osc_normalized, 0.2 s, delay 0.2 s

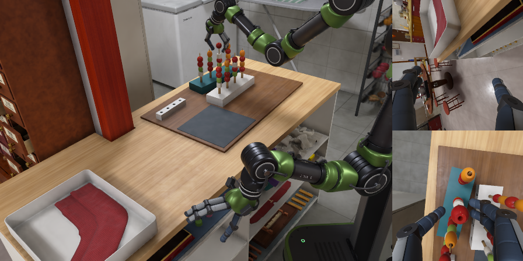R 509 -713 188, -13 -14 -98, -88 47 5, 44, tips 0 -31 146, 12 30 147, -12 30 147. L 593 352 103, 78 20 -60, -58 -15 -80, 126, tips 0 75 145, 12 -74 147, -12 -74 147. Base. Camera 581 1011 861, 3 -83 -56, -100 0 -6

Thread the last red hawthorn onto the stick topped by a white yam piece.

[0.003, 0.004, 0.023, -0.012, -0.015, 0.000, 0.30, 0.000, 0.000, 0.000, 0.000, 0.000, 0.000, 0.000, 0.000, 0.000, 0.000, 0.000, 0.000, 0.000, 0.000, 0.000, -1.00, 0.000, 0.000, 0.000, 0.000, 0.000, 0.000, 0.000, 0.000, 0.000, 0.000, 0.000, 0.000]
